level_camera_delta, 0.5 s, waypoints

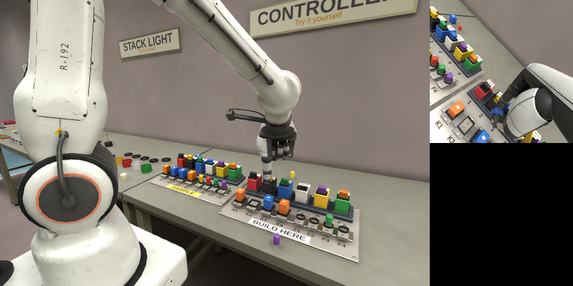R 154 281 616, -1 100 2, 27 -2 96, 2, tips 21 48 176, 23 77 179, 9 64 89, -15 61 79, -31 60 72. Base. Camera 1150, -1 28 96, 100 4 0

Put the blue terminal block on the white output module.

R601507489500536498498t502516495i503483494m500500501r500500500l501499500 B500500500
